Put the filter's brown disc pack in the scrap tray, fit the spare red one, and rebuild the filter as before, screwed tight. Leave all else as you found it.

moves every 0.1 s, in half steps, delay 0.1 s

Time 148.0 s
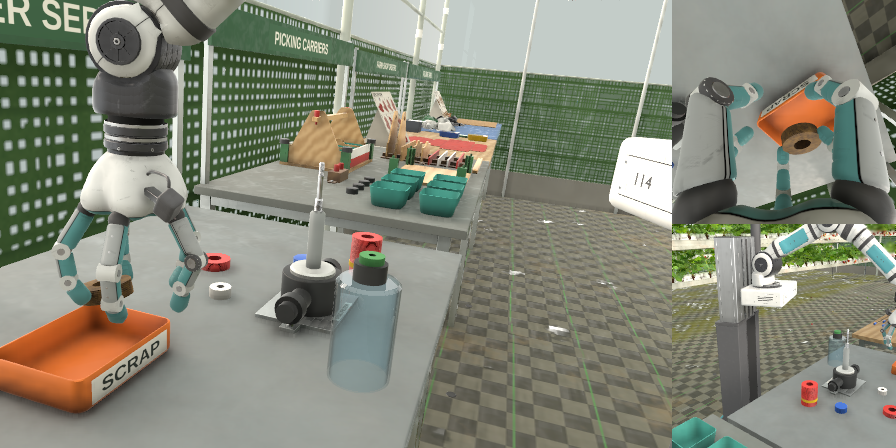C515 R452563385500600500405500532088t500449647i549484647m532542647r468541647l452484647e533438380

Rm477496496
R502498501r522496496
R502498501
Rm476495495
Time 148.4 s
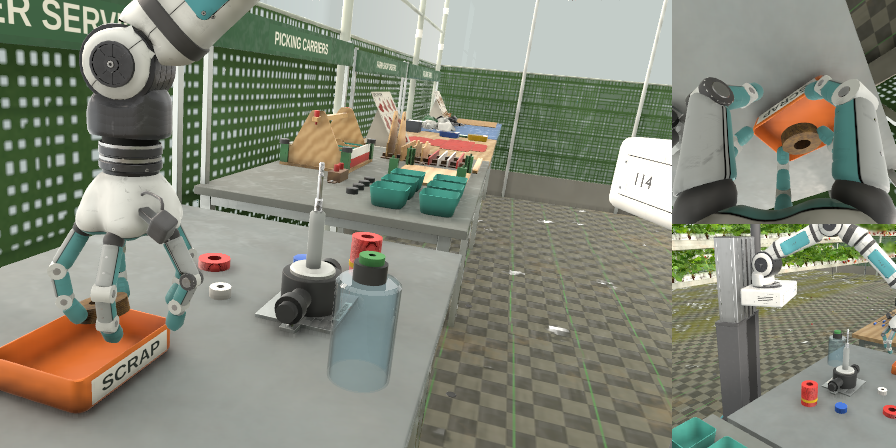C515 R451567385500600500405500533088t500449647i549484647m532542647r468541647l452484647e531441380

Rr523496495
Rm475495495
R501498503
Rr524496495
Rm474495495
hold
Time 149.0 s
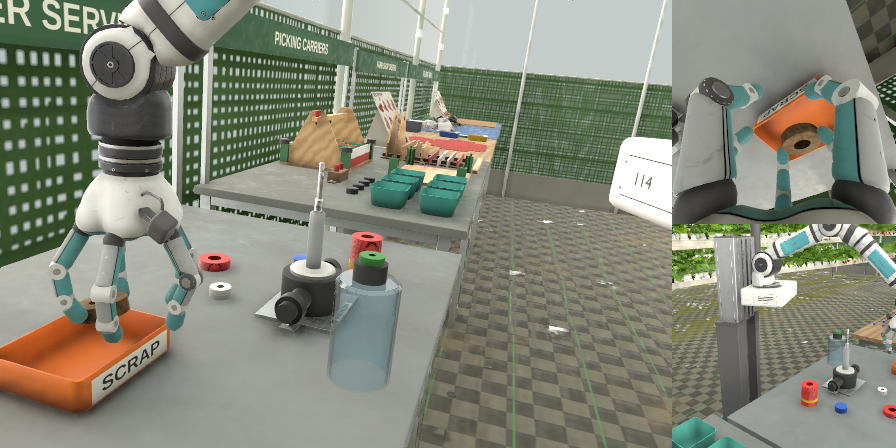C515 R451567385500600500405500533087t500449647i549484647m532541647r468541647l452484647e531441380

Rm473495494r525496495
R502502501500502500500
R502514501500504500500
R501530498499506502500m472495494r526496495
R499546497499506502500
R499554497
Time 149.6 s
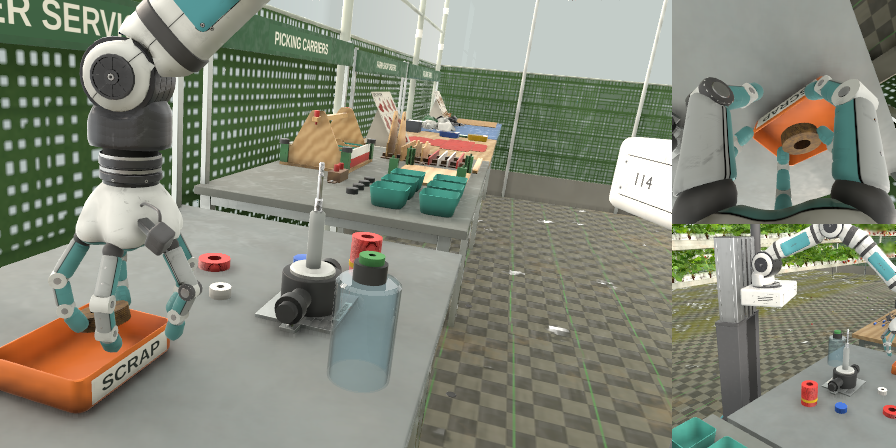C515 R451571385500600500406500535087t500449647i549484647m532541647r468541647l452484647e530443380

R501550498500502500500r527496494
R502540501m471495493
R502528501r527495494
R502516501m470495493r528495494
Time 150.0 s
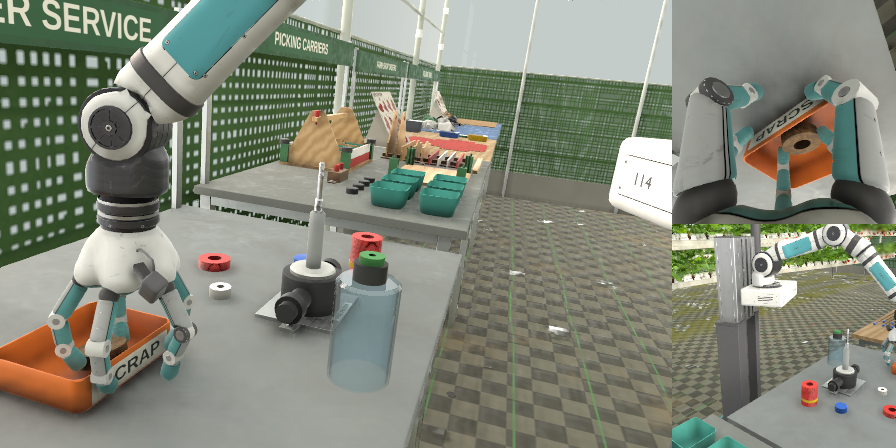C515 R451582384500600500407500537087t500449647i549484647m532541647r468542647l452484647e526451380

R502508501
hold
Rm470496493r529495494
Rm469496493
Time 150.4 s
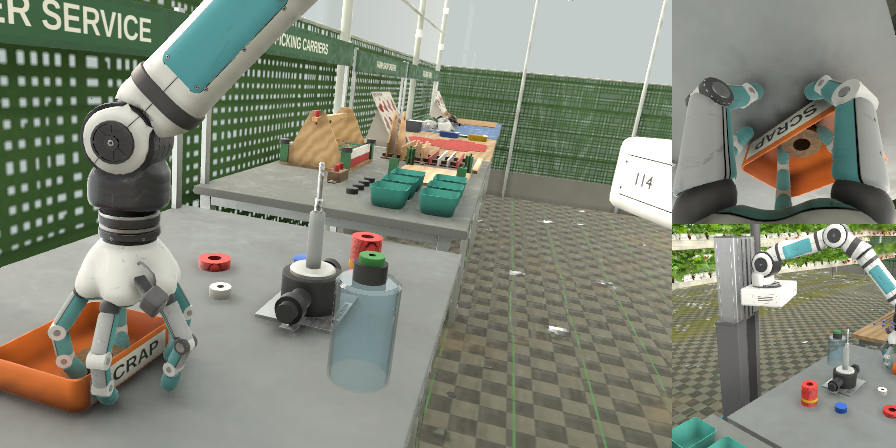C515 R451584384500600500407499537087t500449647i549484647m532541646r468542647l452484647e526452380

Rt500498500i502499500m499502500r501501500l498499500
Rt500494500i505498500m502505500r499505500l494498500
Rt500491500i508497500m504509500r496509500l491497500
Rt500489500i510497500m505512500r495512500l489497500
Rt500489500i511497500m507515499r493514499l489496499
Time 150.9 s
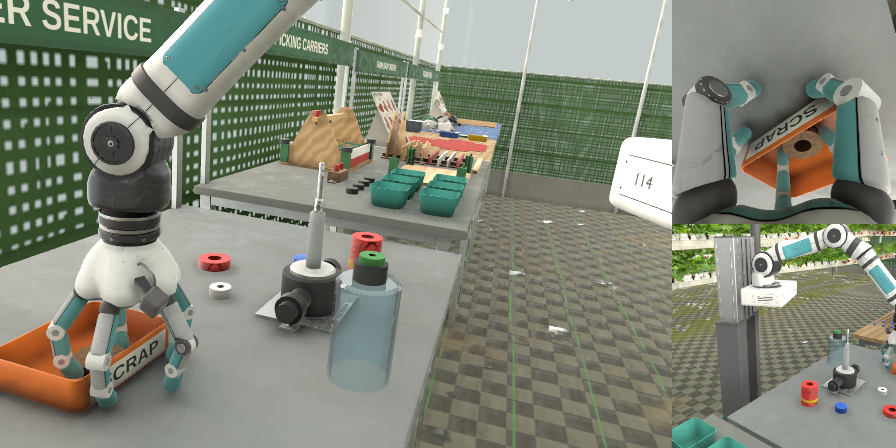C515 R451584384500600500407500537097t500444647i552483647m534545647r466545647l447483647e526452380

Rt500489500i512496500m507510499r493510499l489496499
Rt500489500i512496500m506507500r494507500l489496500
Rt500489500i512496500m506506500r494506500l488496500
Rt500488500i511496500m506507501r494507501l489496500
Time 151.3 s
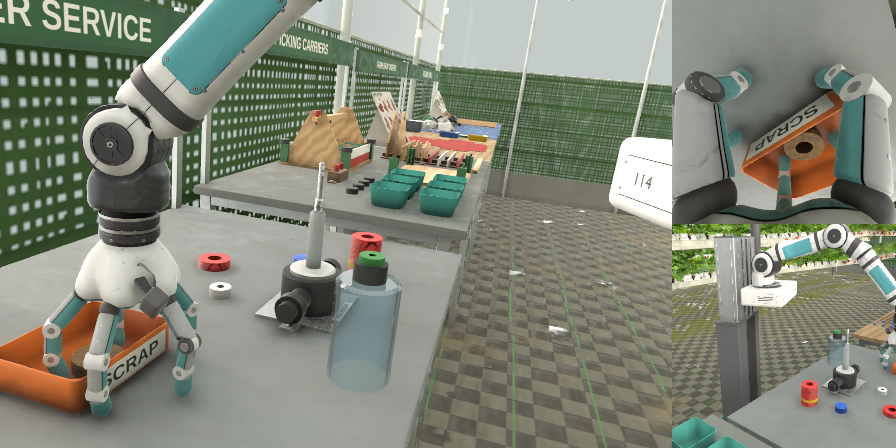C515 R451585384500600500407500537126t500430647i566479647m542559646r458558646l434479647e526452380

Rt500488500i511497500m506508500r494508500l489497500
Rt500489500i511497500m507509500r493509500l489497500
Rt500492500i510497500m506507500r494508500l490497500
Rt500495500i506498500
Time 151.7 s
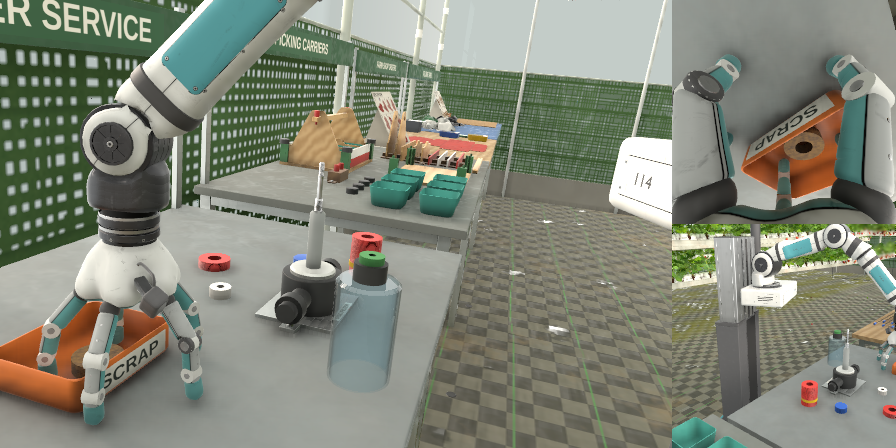C515 R451584384500600500407500537152t500415647i580474647m549568647r451568647l420474647e526452380

Rm501502500r499502500l498499500
Rt500499500
R502490501t500507500i497501500m497497500r502497500l503501500
R502476501t500511500i493502500m496494500r504495500l506502500
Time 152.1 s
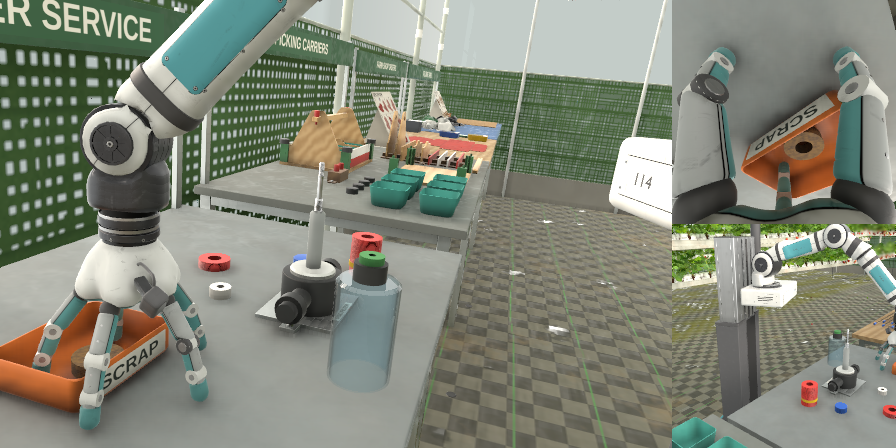C515 R451584384500600500407500537158t500410647i586472647m553573646r447573647l414472647e526452380

R502458501t500512500i491503500m494492500r505492500l509503500
R503442503t500509500i490503500m494492500r506492500l510503500
R505434515500498500500t500506500i490503500m494491500r506491500l510503500
R507440537500496500500t500505500i490503500m494491500r506491500l510503500
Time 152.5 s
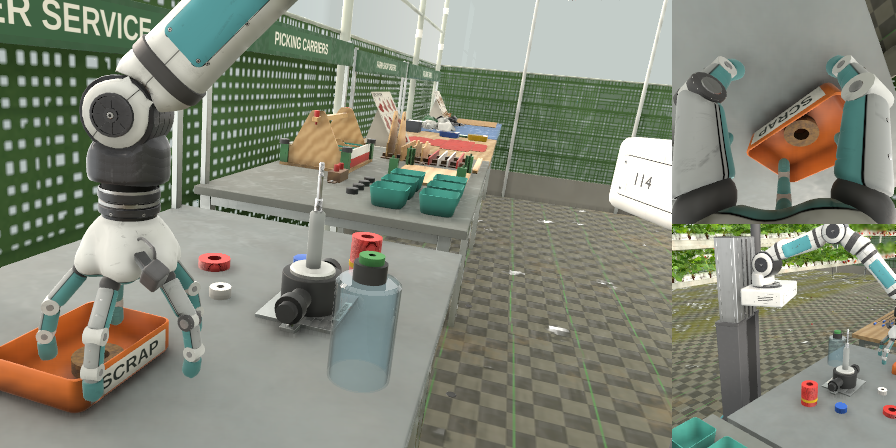C515 R451576384500600500407500537142t500423647i576475647m547564647r453565647l424475647e528446380

R510452559500494500500t500504500i490503500m494492500r506492500l509503500
R514464582500494500500t500504500i497501500m497496500r502497500l503501500
R517474596500494500500t500505500i497501500m498498500r502497500l503501500
R516480600500494500500t500499500i495502500m496495500r503496500l505502500
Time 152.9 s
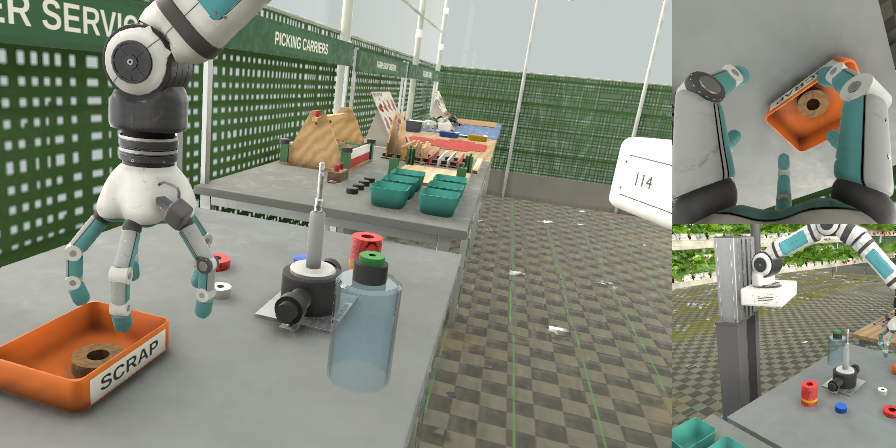C515 R453565397500600500406500533123t500429647i566479647m540555647r459556647l434478647e533439386

R518486601501494498500t500511501i477507499m486480499r514481499l523508499
R518492601501494498500t500499500i500500499m500500499r501500500l500500499
R518496601500492500500t500501500i504499500m503505500l496499500
R518498599500492500500t500497499i511497500m507510500
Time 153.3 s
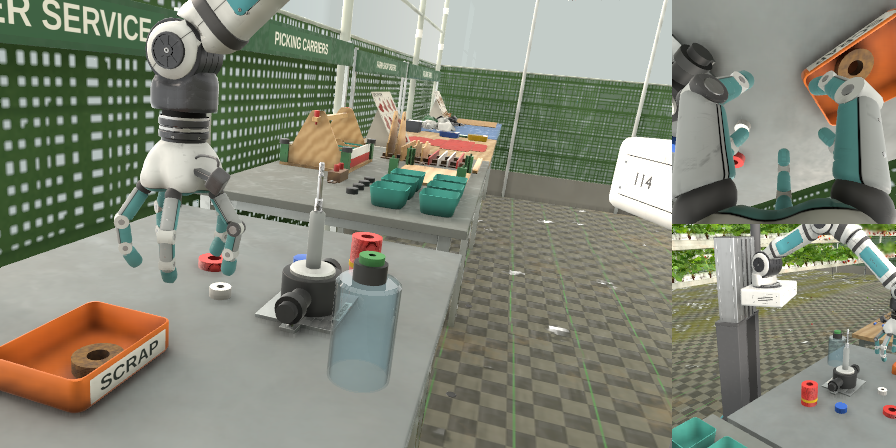C515 R456562419500600500404500529100t500436648i553483647m532544647r467545647l447483647e535439397

R518500599502494501500l495498500
R516504600502494501500
R517508598500494500500
R518512599500494500500
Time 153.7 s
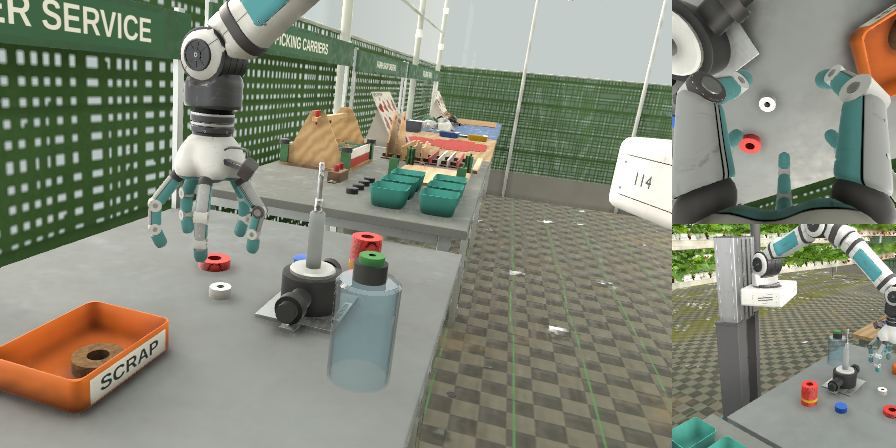C515 R460563441500600500403500523117t500433647i564480647m539554647r461554647l436479647e537442407

R518516599502494501500
R517520596502494501500
R515526591502494501500
R516536583500494500500
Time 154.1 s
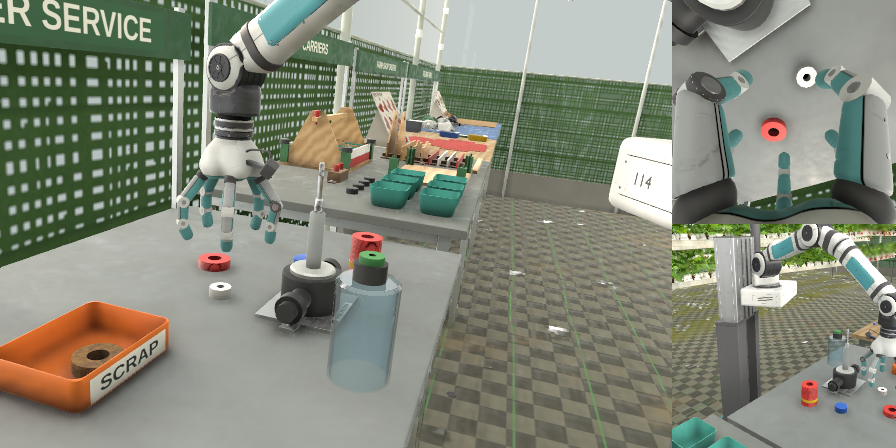C515 R463567464500600499402500519117t500433647i564480647m539554647r461554647l436479647e538451418

R513540563500494500500
R508536535502496501500
R503522514
R501508503
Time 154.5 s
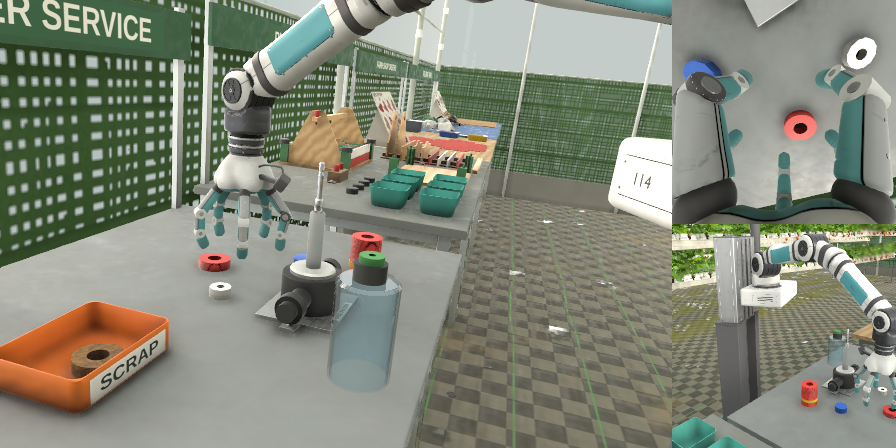C515 R466575478500600499401501514117t500433647i564480647m539554647r461554647l436479647e538464426

hold
hold
hold
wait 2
R502496494
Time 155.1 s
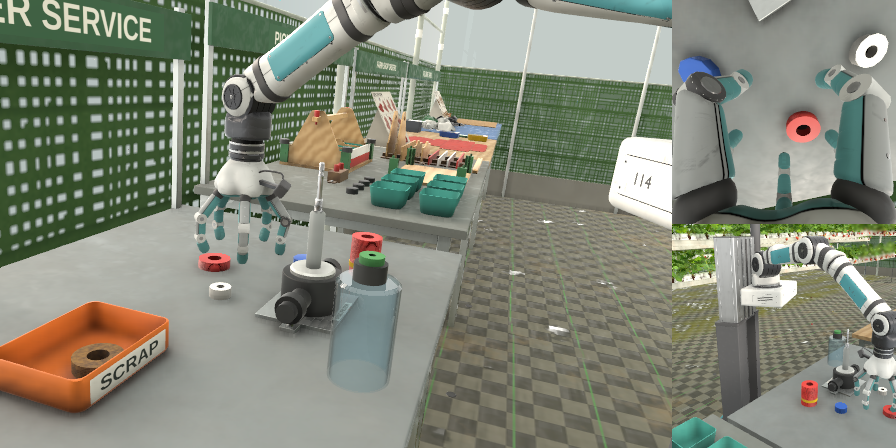C515 R466577478500600500401500514117t500433647i564480647m539554647r461554647l436479647e538465426

hold
hold
hold
R503508497
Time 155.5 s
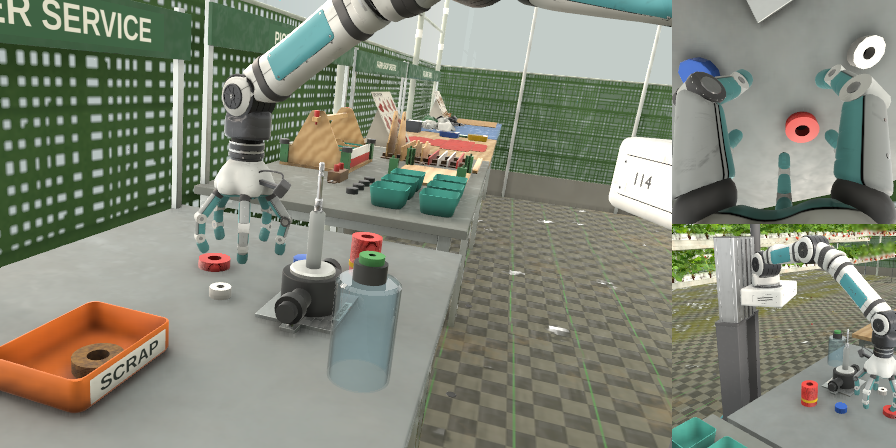C515 R466577478500600500401500514117t500433647i564480647m539554647r461554647l436479647e538464426

R504520495
R504528495
R501528498
R501524498
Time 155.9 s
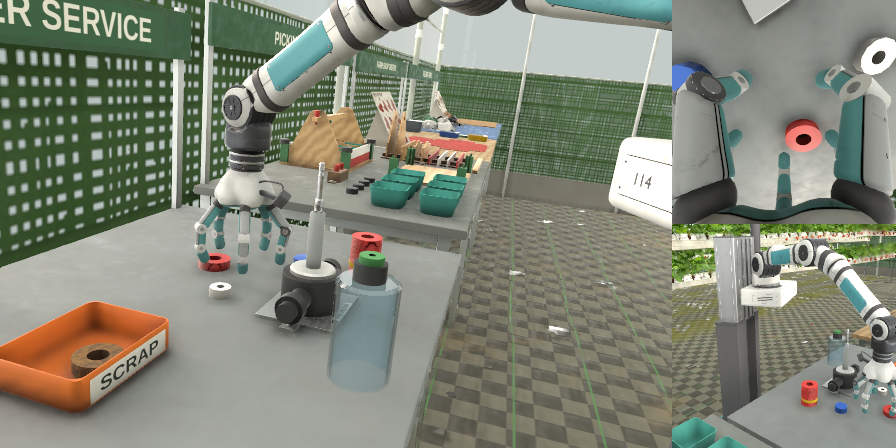C515 R466582477500600500401500514117t500433647i564480647m539554647r461554647l436479647e538467426

R503516497
R503506499
R503500499
hold
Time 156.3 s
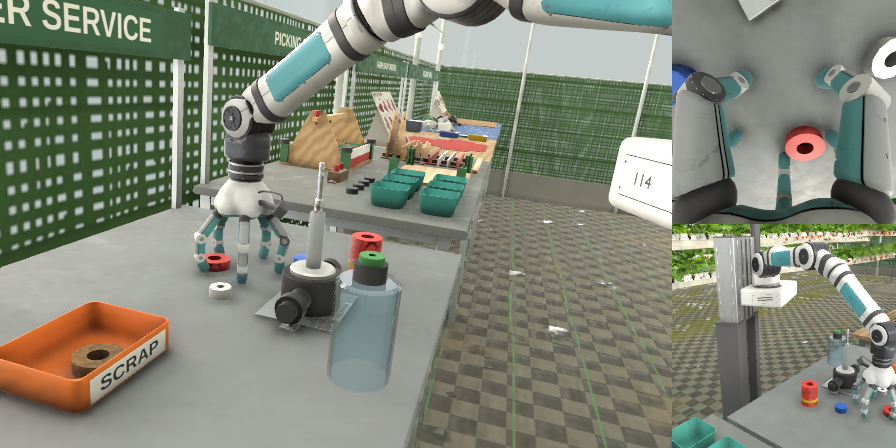C515 R466585477500600500401500514117t500433647i564480647m539554647r461554647l436479647e537470427

Rt500504500i499500500m499498500r500499500l501500500
Rt500508500i496501500m497496500r502496500l504501500
Rt500511500i493502500m495493500r504493500l507503500
Rt500510500i490503500m494491500r506491500l510503500
Ri489503500m493491500r507491500l511504500
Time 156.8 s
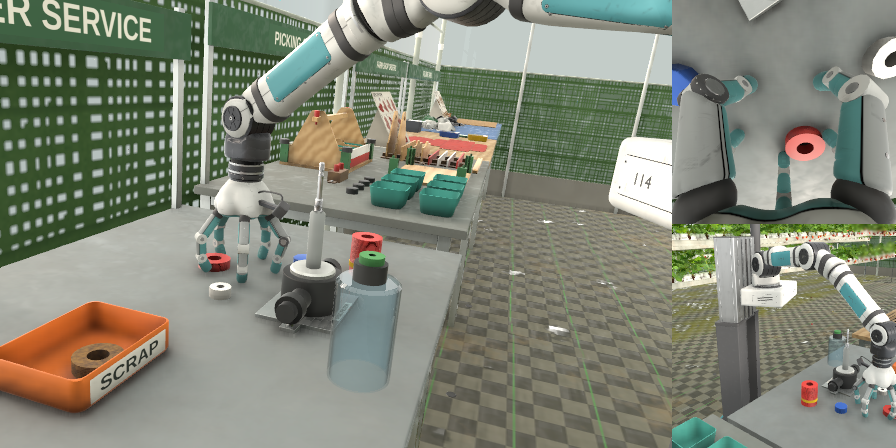C515 R466585477500600500401500514104t500442647i559481647m536549647r463550647l441481647e537470427

Ri491503500m497496500r503496500l509503500
Rt500504500i496501500m500501500r500502500l504501500
Rt500503499i496501499m496497499r504497499l504501499
Rt500512498i484505497m488485497r512485497l516505497
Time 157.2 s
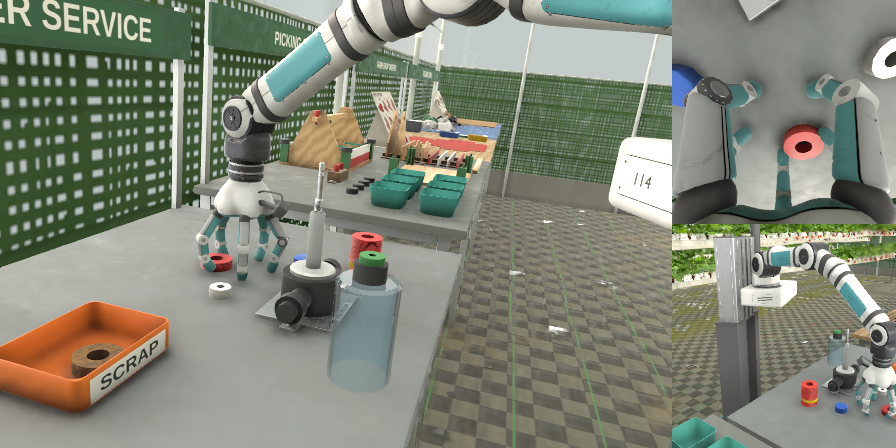C515 R466585477500600500401500514094t500447647i550484647m534545647r465546647l450484647e537470427

Rt500520495i472509492m480474492r520473492l528509492
Rt500519495i474509492m480476492r520476492l526509492
Rt500492502i511497502m500506501r501505501l489497502
Rt500484504m498517503r501514503
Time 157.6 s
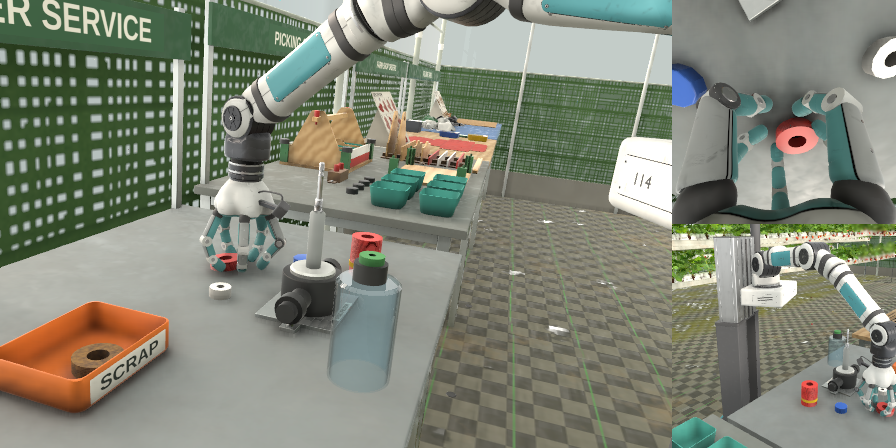C515 R466585477500600500401500514061t500467642i525492640m532525644r467526644l474492640e537470427

Rm498520503r501518503
Rm497513501r502511501
Rm497508500r505508500
Rm496504500r507505500
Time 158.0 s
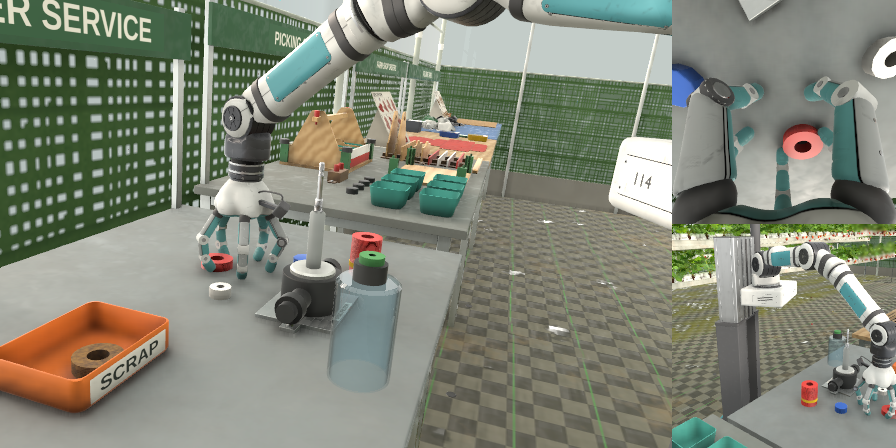C515 R466585477500600500401500514092t500449647i548485646m533546647r465544647l452485646e537470427

R503494499m495501500r507502499
R503488499m494498500r507500499
R503474499m493496499r507498499
R501454498m493495499r508496499
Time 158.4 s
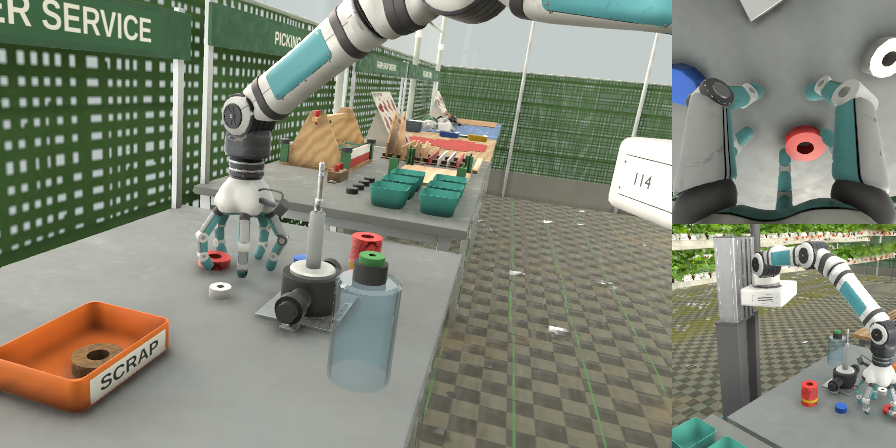C515 R466584477500600500401500514096t500449647i548485646m533549647r467548647l452485646e537469426

R503432497m492494499r508495499
R507414494m492493499r509494499
R510400491m491493499r509494499
R515396489m490494499r509494499
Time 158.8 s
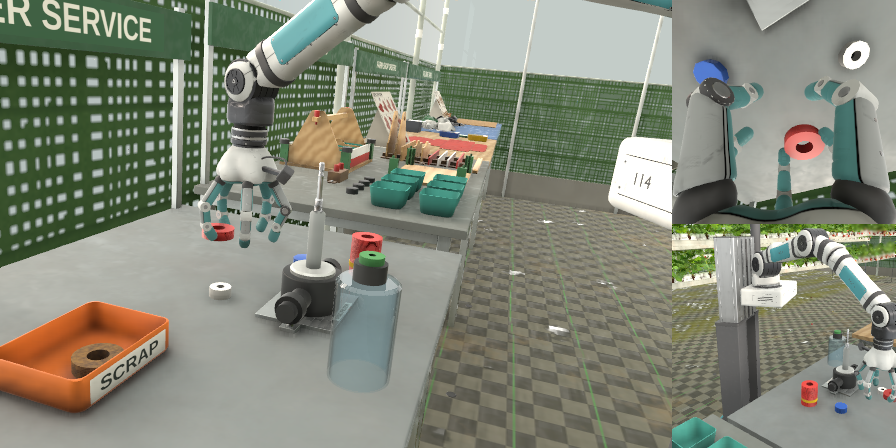C515 R467568477500600500401500514091t500449647i548485646m534544647r468545647l452485646e539458425

R521398484m489494499r510495499
R527402478m489495499
R532404471m488495499r511496499
R541408466
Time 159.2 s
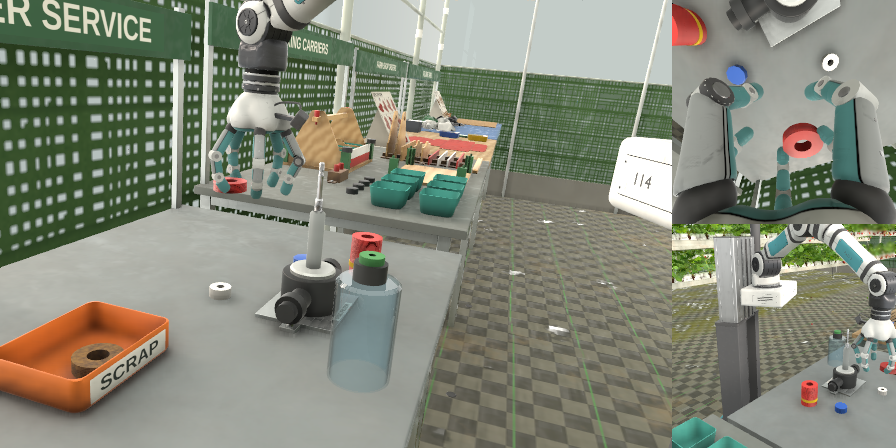C515 R472546473500600500401500514088t500449647i548485646m533541647r468542647l452485646e546440420

R547416460m487497498r512496499
R556424453
R562434449r513497499
R568444444m487498498
